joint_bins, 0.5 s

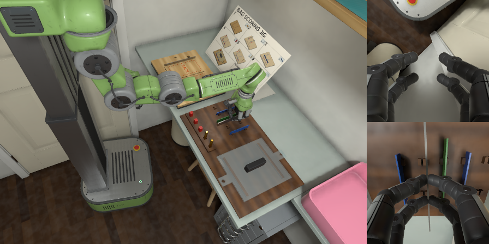R joints -3 14 57 30 43 -123 -59, 601 -174 944, 1 0 -100, -25 97 0, 0, tips 19 -6 146, 18 6 146, -18 6 146, -18 -6 146. L joints 6 -35 11 78 153 64 130, 169 241 601, -2 14 -99, -84 53 9, 29, tips 18 23 147, 18 -22 147, -18 -22 147, -18 23 147. Torso joints 778. Base. Camera 166 -769 1817, 18 55 -81, 98 -20 8

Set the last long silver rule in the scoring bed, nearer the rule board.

89 96 172 128 140 109 179 0 128 128 128 128 128 128 128 128 128 128 128 128 128 128 128 128 128 128 128 59 128 128 128 128 128 128 128 128 128 128 128 128 128 128 128 128
